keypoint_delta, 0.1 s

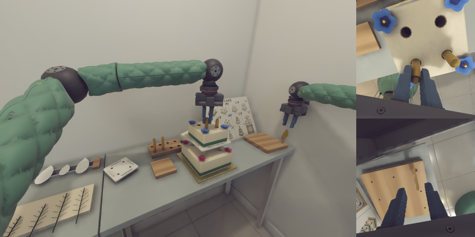R 659 314 729, 0 100 0, 34 0 -94, 30. L 127 214 547, -1 100 0, 100 1 -9, 15. Base. Head 4 20. Camera 468, 0 35 94, 100 0 0

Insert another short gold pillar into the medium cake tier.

R500500500 L500512500495500501505500500 B500500500
